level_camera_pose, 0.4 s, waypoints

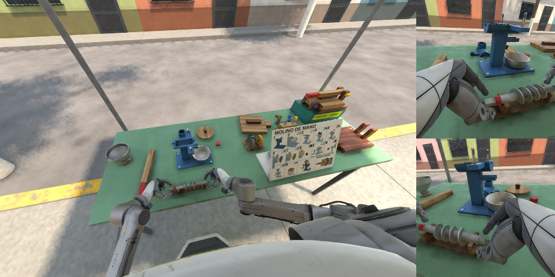R -7 714 316, -64 76 -5, -20 -11 97, 16, tips 15 28 134, 16 73 135, 7 47 80, -11 43 72. L -199 715 277, 61 77 21, 20 11 -97, 16, tips 15 -28 135, 17 -73 135, 7 -47 80, -11 -43 72. Base. Head -12 49. Camera 758, 0 75 66, 100 0 0
R498679329436576495480489597016t500500500i500500500m500500500r500500500 L450679319561577521520511403016t500500500i500500500m500500500r500500500 B500500500 E500500

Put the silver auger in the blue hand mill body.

R498680329436576495480489597016t500501500 L451680319561576522520511403016t500499499i499501500
